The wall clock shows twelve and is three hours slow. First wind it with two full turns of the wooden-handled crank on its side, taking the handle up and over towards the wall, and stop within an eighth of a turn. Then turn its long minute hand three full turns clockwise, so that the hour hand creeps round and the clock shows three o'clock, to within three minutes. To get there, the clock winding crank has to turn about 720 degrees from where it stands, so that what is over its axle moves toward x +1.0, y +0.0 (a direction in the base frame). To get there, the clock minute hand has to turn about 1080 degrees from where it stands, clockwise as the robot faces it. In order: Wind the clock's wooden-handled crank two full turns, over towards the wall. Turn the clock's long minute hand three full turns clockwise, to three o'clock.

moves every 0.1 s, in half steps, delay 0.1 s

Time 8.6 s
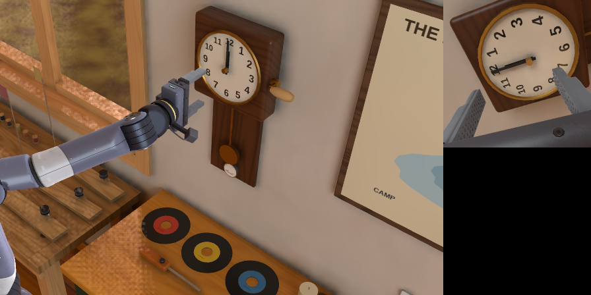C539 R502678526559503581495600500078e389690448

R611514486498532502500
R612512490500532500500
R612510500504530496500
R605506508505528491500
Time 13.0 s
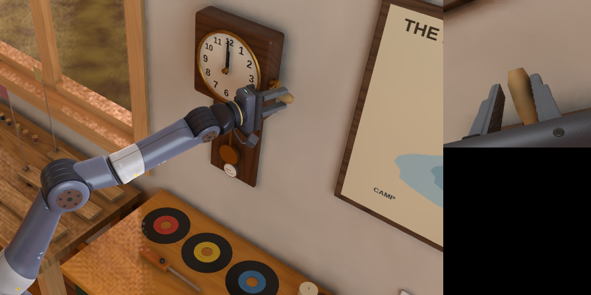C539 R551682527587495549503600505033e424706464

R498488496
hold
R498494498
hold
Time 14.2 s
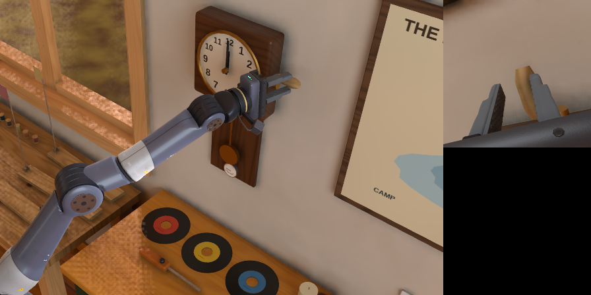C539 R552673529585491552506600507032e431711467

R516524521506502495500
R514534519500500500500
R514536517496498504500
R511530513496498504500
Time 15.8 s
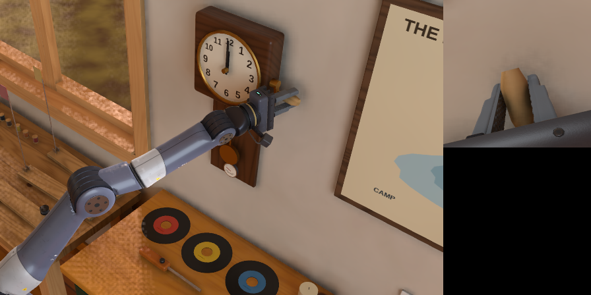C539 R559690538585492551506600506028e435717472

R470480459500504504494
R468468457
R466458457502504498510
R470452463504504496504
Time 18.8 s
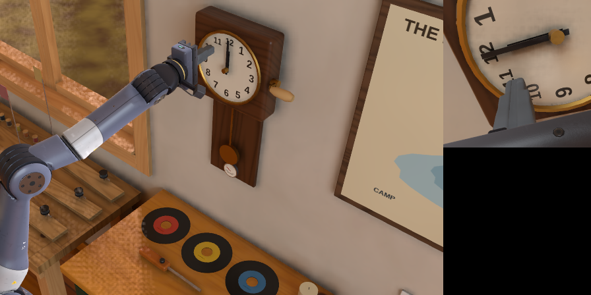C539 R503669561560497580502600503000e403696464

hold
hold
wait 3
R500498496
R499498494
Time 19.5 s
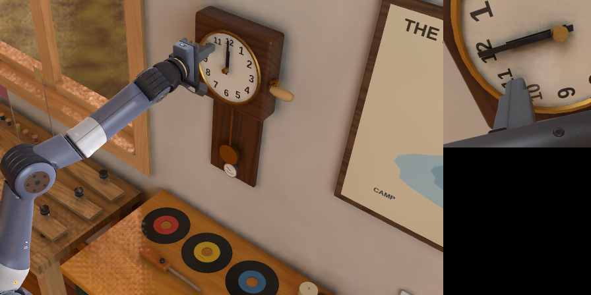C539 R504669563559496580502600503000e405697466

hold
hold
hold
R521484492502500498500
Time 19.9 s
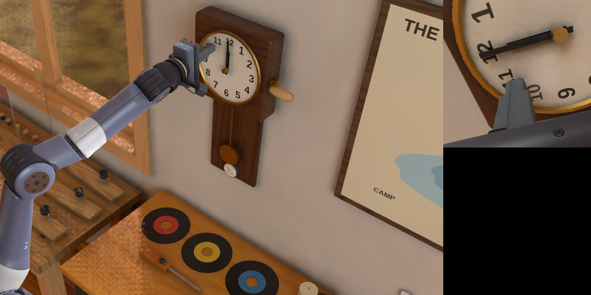C539 R504669562559496580502600503000e405697465

R545472486
R556480473
R555492461
R562512448500500500500
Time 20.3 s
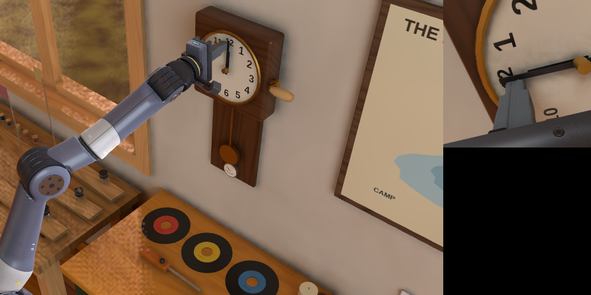C539 R514665558559495580503600504000e412700468

R567540444498500500500
R558568453496500502500
R539588466494500505500
R509598489494500505500
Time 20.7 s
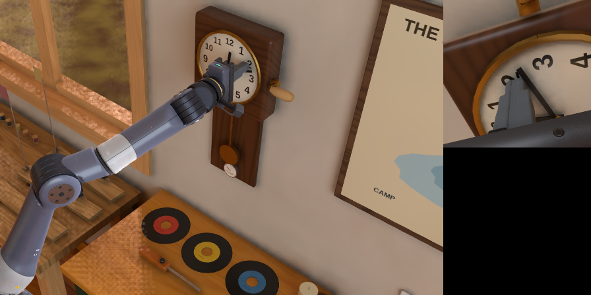C539 R527677548559498580501600502000e419703465

R483600510492500505500
R457588532492500505500
R436566548496500504500
R421534559
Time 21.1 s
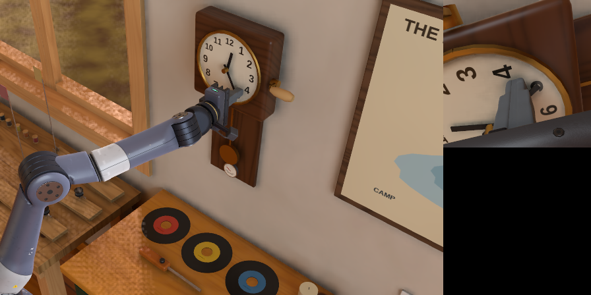C539 R522697552559504581498600497000e414700463

R415500564
R421464559500500500500
R434434548504500498500
R456412528506500495500
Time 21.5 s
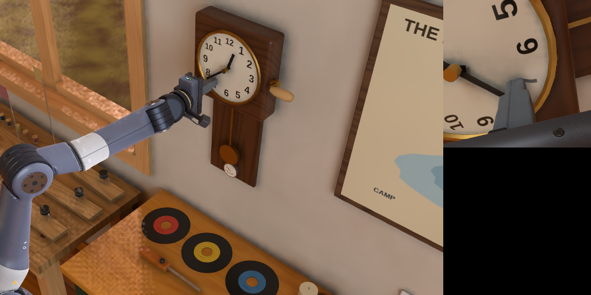C539 R504694566559504580498600497000e404696465

R481398512506500495500
R511396489508500495500
R535406469508498495500
R560428448506498495500
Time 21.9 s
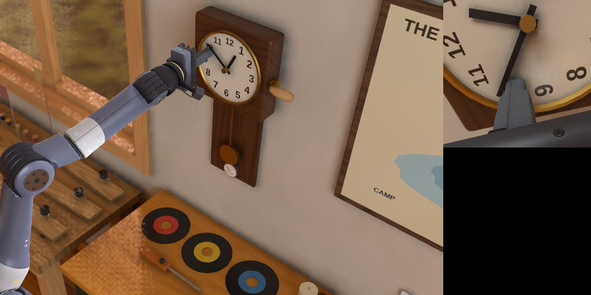C539 R503673567559497580501600502000e404697467

R575456437
R578492435
R578526435498500500500
R565558446496500502500
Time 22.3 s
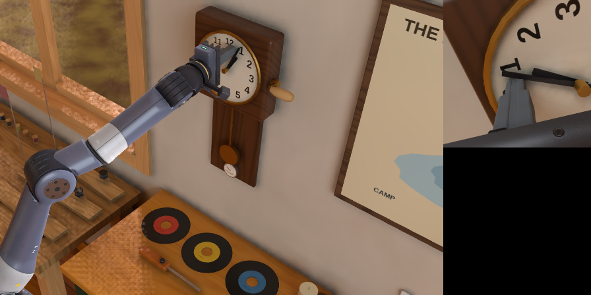C539 R517666555559496581502600504000e416702467

R547582462496502502500
R519598484494502505500
R492604503492500505500
R464590525494500505500
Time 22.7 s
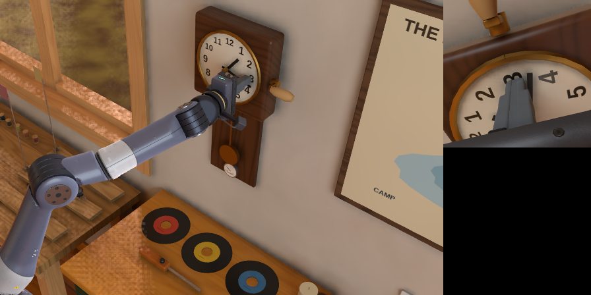C539 R527686547559501581499600499000e418702463

R442574544494500505500
R425544557
R417514562
R419476560502500500500
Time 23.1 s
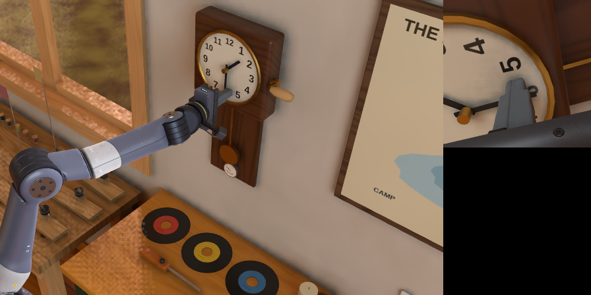C539 R514699558559504581497600496000e409698464

R429444553504500498500
R449418537504500498500
R472398519506500495500
R503398494508500495500
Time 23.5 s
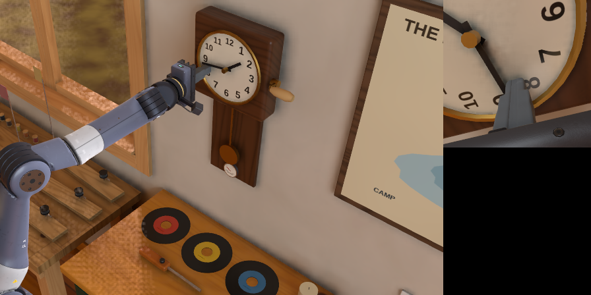C539 R501686568559501580499600499000e402696465

R528402473508500495500
R552420453506500495500
R569446441
R580480434
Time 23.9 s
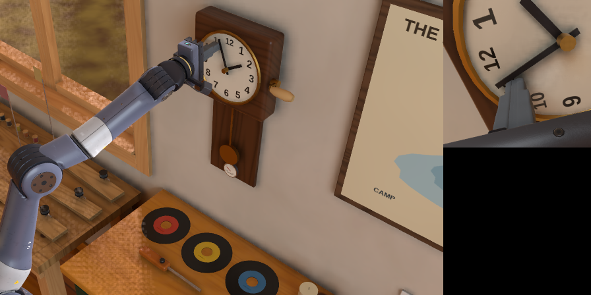C539 R509667562559496580502600503000e408698467

R580514434
R569548443498500500500
R554576455496500502500
R528594475494500505500
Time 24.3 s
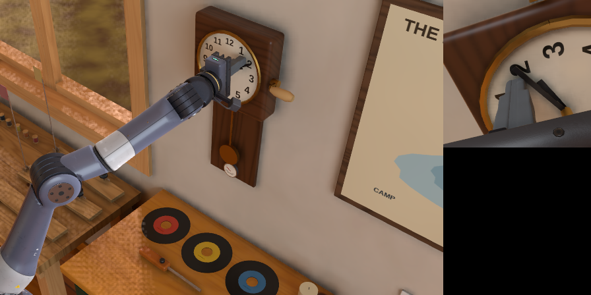C539 R525673549559497581502600502000e419703466

R502602496492500505500
R472594519492500505500
R449584539494500505500
R429554555496500504500
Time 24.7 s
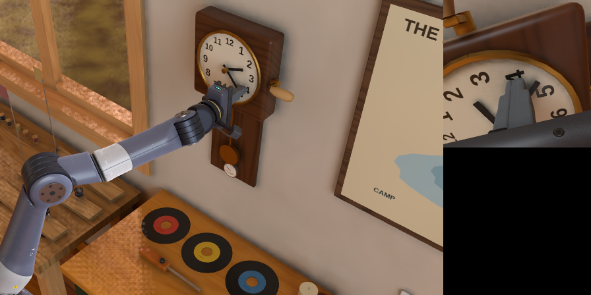C539 R524694550559503581498600497000e415700463

R419524562
R419486560500500500500
R425456555502500498500
R442426544504500496500
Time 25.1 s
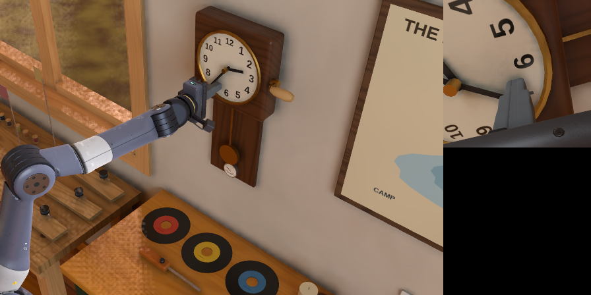C539 R507697564559504581497600497000e405697464

R464404525506500495500
R492396501508500495500
R516398482508500495500
R535418469506500495500
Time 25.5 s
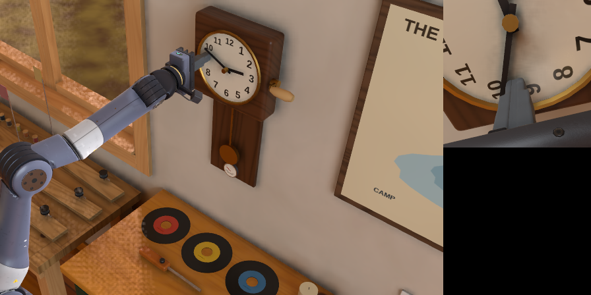C539 R501676568559498580501600501000e403696466

R543442462
R539466464504498498500
R530480473
R515490485
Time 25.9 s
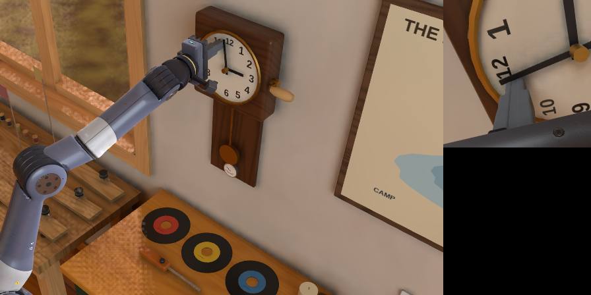C539 R510665561559495581503600504000e410699468

hold
hold
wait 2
R489500485498502502500
R475502468496502504540
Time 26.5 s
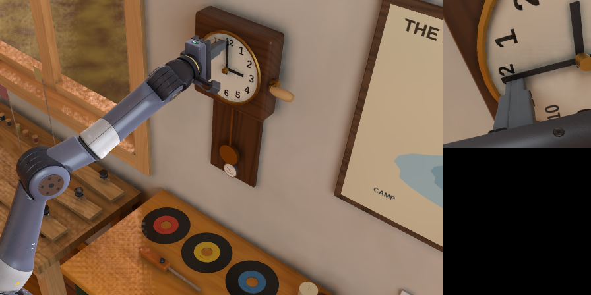C539 R511665560559495581503600504000e412700468

R453504448497502506540
R440512435495504509540
R434520434493504509540
R434528440493502511540
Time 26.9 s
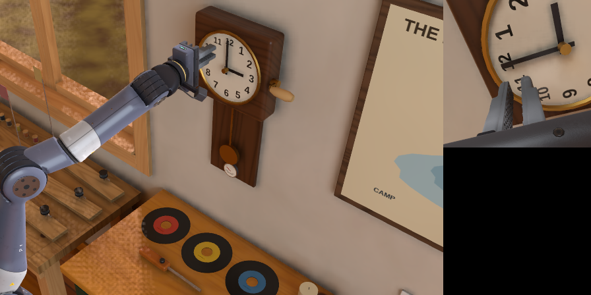C539 R502666550561500579499600501017e400694459

R441530449495502511540
R450530460495502509540
R463524473494500505540
R476516482496500504540
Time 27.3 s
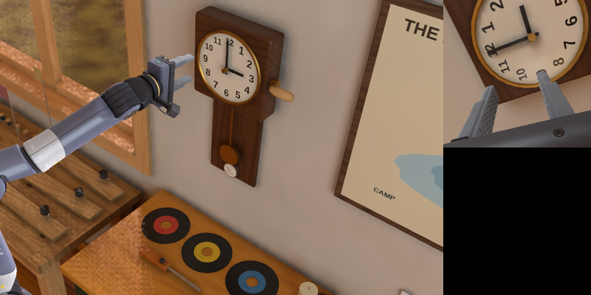C539 R489673539562507578492600497053e384690448

R489510489498500502540
R498504496500500500539
hold
R500498500
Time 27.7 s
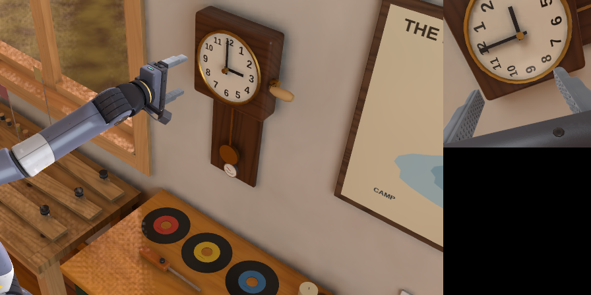C539 R486675536562509578490599496089e380689446

hold
hold
hold
hold
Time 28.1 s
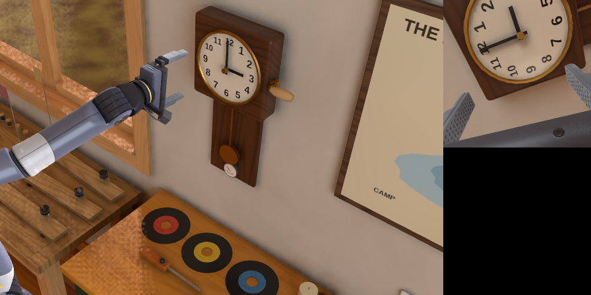C539 R486675536562509578491599496110e380689446

hold
hold
hold
hold
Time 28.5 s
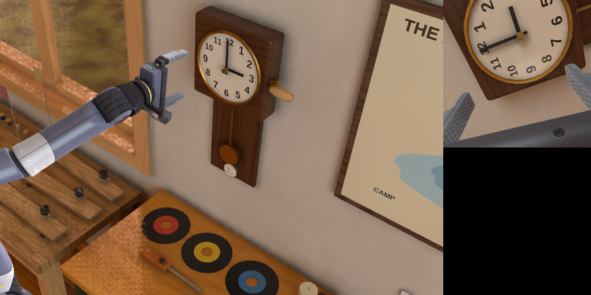C539 R486675536562509578490599496110e380689446

hold
hold
hold
hold
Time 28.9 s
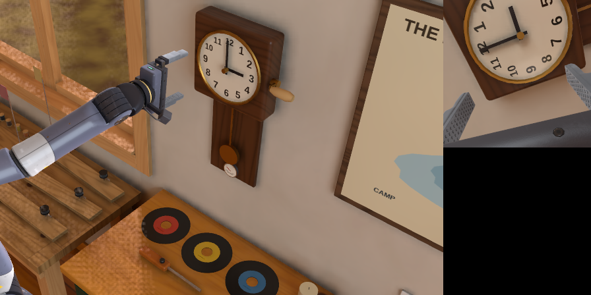C539 R486675536562509578490599496110e380689446

done
